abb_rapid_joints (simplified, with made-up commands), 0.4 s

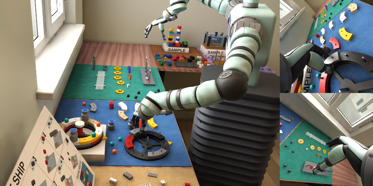R joints 97 60 -83 127 -148 95 -115, 447 -107 1056, 0 0 -100, 100 0 0, 81, tips 13 -10 103, 18 89 104, 3 90 105. L joints 7 76 -35 100 105 -33 -36, 380 380 789, 3 -1 -100, -70 71 -2, 20, tips 13 -22 104, 17 -55 105, 4 -55 105. Torso joints 282. Base. Camera 162 1348 1428, 21 -88 -43, -96 -26 8
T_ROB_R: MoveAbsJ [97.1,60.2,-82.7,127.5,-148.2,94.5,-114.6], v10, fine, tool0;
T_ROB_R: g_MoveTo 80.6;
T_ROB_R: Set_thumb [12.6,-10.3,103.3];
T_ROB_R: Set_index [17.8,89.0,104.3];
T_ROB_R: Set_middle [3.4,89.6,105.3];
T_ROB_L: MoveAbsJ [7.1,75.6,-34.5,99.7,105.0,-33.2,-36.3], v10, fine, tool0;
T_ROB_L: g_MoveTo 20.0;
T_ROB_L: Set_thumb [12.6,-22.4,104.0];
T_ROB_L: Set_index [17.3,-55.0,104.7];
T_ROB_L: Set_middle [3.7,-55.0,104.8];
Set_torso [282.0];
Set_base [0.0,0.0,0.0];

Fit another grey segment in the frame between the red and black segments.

T_ROB_L: MoveAbsJ [7.2,74.4,-34.7,98.6,104.9,-33.2,-37.2], v20, fine, tool0;
T_ROB_L: g_MoveTo 5.0;
T_ROB_L: Set_thumb [14.0,-36.9,100.0];
T_ROB_L: Set_index [17.0,-45.2,101.8];
T_ROB_L: Set_middle [3.2,-50.6,103.5];
